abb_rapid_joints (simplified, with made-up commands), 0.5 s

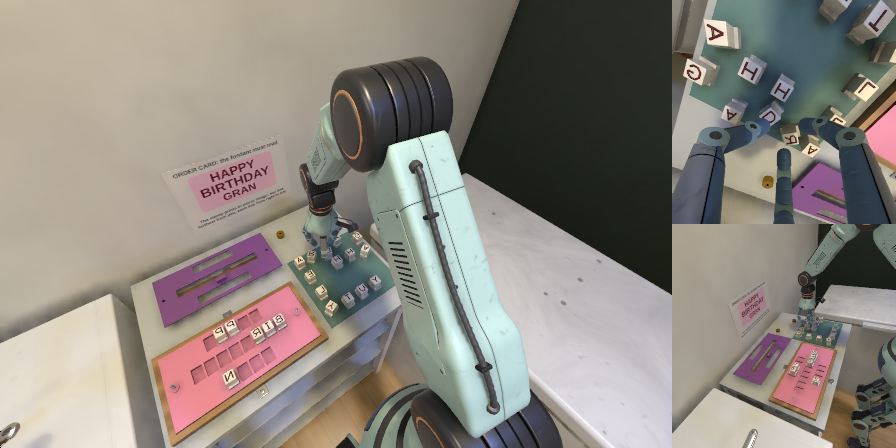R joints 11 33 103 2 38 -104, 480 -94 904, 0 0 -100, -4 100 0, 38, tips 0 -27 147, 24 14 147, -23 14 147. Torso joints 292. Base. Camera 37 165 1544, 56 -39 -73, -57 -82 0
MoveAbsJ [10.7,32.8,102.8,1.7,37.8,-104.1], v10, fine, tool0;
g_MoveTo 38.4;
Set_thumb [0.0,-27.0,146.6];
Set_index [23.9,13.6,146.7];
Set_middle [-23.5,13.6,146.7];
Set_torso [292.3];
Set_base [0.0,0.0,0.0];

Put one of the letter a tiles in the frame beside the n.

MoveAbsJ [17.1,40.0,91.7,2.3,41.5,-110.7], v200, fine, tool0;
Set_index [23.7,13.1,146.7];
Set_middle [-23.7,14.1,146.3];
